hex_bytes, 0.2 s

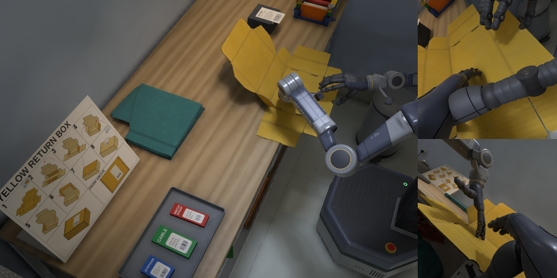R 463 1180 1111, -72 69 -3, -69 -72 -4, 96, tips 15 -12 123, 21 106 124, 4 107 126, -13 107 121, -28 105 102. L 291 1197 1036, -6 98 -17, -28 -18 -94, 96, tips 122 -1 31, 28 -134 106, 6 -153 102, -15 -137 105, -33 -114 95. Base. Camera 2008, -1 79 61, 100 1 0

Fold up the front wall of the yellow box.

7DF8048298008008000008008008008008008008008008008008008008008008008007F47FD8038037F40008008008008008008007ED81080F7D68057FA8008008008007FF7FD
